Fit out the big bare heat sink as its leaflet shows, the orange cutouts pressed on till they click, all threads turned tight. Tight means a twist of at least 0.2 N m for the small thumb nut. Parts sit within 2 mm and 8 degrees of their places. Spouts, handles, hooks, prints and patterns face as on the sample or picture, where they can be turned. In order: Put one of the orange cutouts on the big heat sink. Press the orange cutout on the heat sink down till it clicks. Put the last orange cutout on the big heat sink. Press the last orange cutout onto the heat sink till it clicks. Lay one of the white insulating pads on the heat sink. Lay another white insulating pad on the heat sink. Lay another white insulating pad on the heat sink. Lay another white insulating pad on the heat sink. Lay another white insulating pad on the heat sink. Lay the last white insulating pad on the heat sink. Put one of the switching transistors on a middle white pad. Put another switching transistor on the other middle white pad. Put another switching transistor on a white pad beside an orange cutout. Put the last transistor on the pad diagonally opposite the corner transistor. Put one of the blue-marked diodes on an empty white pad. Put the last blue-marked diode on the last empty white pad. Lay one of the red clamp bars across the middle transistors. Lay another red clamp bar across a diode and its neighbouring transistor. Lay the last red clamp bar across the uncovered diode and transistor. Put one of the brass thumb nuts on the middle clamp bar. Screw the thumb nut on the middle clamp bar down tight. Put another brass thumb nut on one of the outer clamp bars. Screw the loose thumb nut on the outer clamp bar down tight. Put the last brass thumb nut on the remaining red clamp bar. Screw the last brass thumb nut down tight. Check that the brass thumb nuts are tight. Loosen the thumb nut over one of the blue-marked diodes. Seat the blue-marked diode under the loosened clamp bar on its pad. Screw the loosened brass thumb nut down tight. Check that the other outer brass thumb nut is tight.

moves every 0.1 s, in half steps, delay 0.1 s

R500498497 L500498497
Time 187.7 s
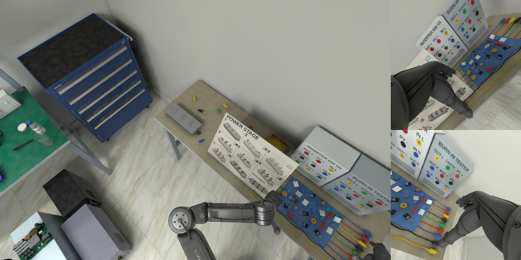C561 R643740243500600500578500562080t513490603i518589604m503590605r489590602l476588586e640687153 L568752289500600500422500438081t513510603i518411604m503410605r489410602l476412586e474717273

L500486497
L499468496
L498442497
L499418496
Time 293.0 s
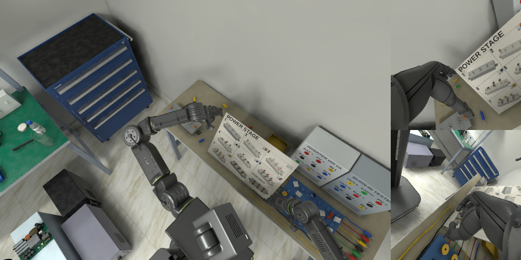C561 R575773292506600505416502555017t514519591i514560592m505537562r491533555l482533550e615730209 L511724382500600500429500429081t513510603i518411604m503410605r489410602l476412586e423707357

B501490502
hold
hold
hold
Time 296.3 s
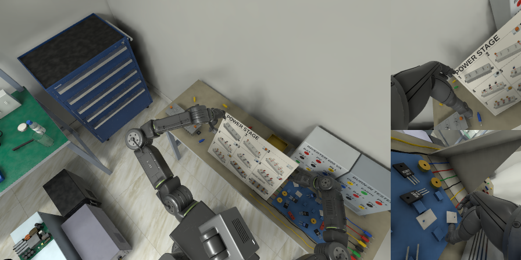C561 R618798324506599511414500551023t513514591i514564591m505537562r491533555l482533550e613744241 L513724380500600499430500429081t513510603i518411604m503410605r489410602l476412586e426707354

R499502497
hold
Rt501505500i500495501
hold
Ri501495500
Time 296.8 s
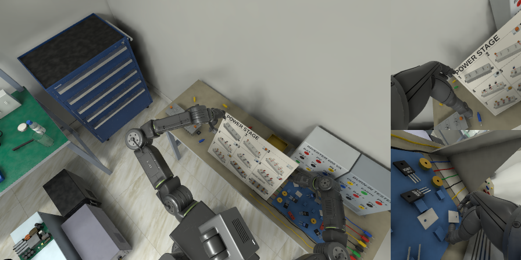C561 R618799324506599511414500551022t513515591i514563591m505537562r491533555l482533550e613744241 L513724380500600499430500429081t513510603i518411604m503410605r489410602l476412586e426707354

Ri501494500
Rt500502500i501494500
Rt500502500i500495500
Rt500503500i500495500
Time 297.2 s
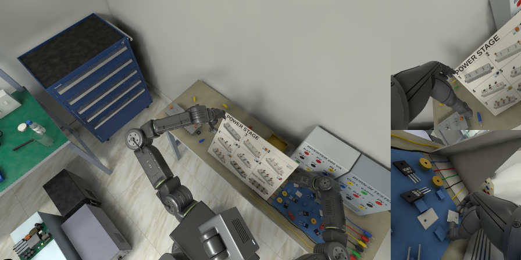C561 R618799324506599511414500551014t514520591i515555592m505537562r491533555l482533550e613744241 L513724380500600499430500429081t513510603i518411604m503410605r489410602l476412586e426707354

Rt500500499i500498499
Rt500502499i501496498m500500499r500501499l500500499
Rt500503498i501495497m500500497r500500498l501500498
Rt500504499i501494498r500500497
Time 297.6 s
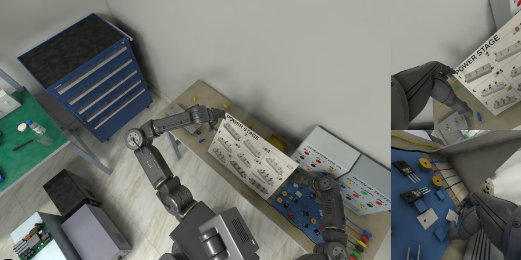C561 R618799324506599511414500551012t514521590i515554592m505537562r491533555l482533550e613744241 L513724380500600499430500429081t513510603i518411604m503410605r489410602l476412586e426707354

Rm500500497l501500498
Rm500500497r500500498l500500498
Ri501494497r500500498l500500498
Rm500500497r500500498
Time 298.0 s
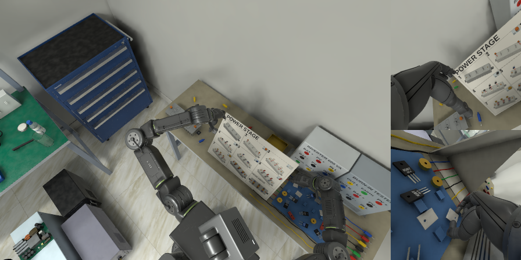C561 R618799324506599511414500551011t514522591i515554593m505537558r492533552l483533547e613744241 L513724380500600499430500429081t513510603i518411604m503410605r489410602l476412586e426707354

R499498497
R499496497r500501498l500501499
R499494497e503490504
R501490498
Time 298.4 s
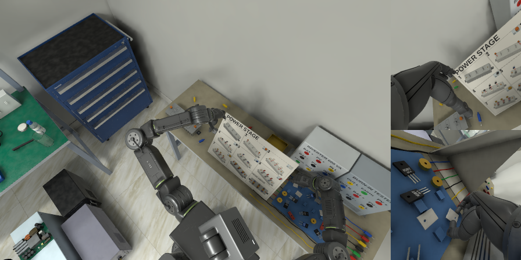C561 R618799324506599511414500551011t514522591i514554592m505537555r492533550l482533545e613744241 L513724380500600499430500429081t513510603i518411604m503410605r489410602l476412586e426707354

R499484497
R499474497m500501499r500501499l500501499
R499460497t500502498i501495498m500501500
R499444497t500501498i501496498m500500501r500501501l500500501
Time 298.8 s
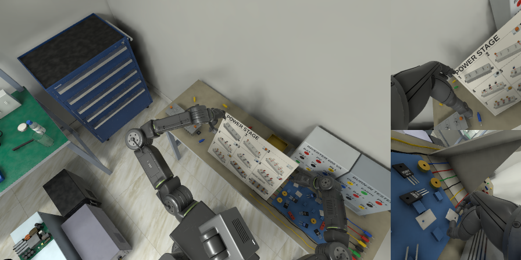C561 R618797324506599511414500551011t514522591i515554592m505537555r492534549l482534545e614742240 L513724380500600499430500429081t513510603i518411604m503410605r489410602l476412586e426707354

R496426494
R487426485t500501499i501495498m500500502
R474440472r500500501
R454462453
